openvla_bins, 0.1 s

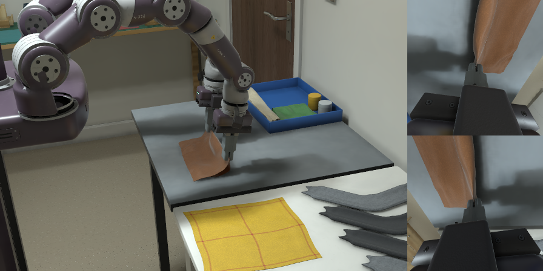R 64 51 1535, -11 91 40, 96 0 27, 3. L 19 -25 1700, -11 91 40, -96 0 -27, 2. Base. Camera 766, -5 -90 -43

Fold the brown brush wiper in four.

132 131 131 128 128 129 9 132 131 131 128 128 129 12 128 128 128
